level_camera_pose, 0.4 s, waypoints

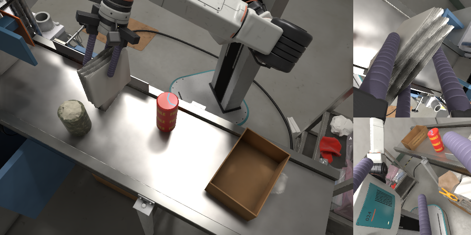R -115 495 925, 44 24 -87, -83 -25 -49, 116. L -158 539 447, -33 86 -38, -86 -44 -26, 55. Camera 1803, 6 87 49, 100 -7 0
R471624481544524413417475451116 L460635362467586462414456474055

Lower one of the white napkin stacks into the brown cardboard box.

L492641346469587461414457473049
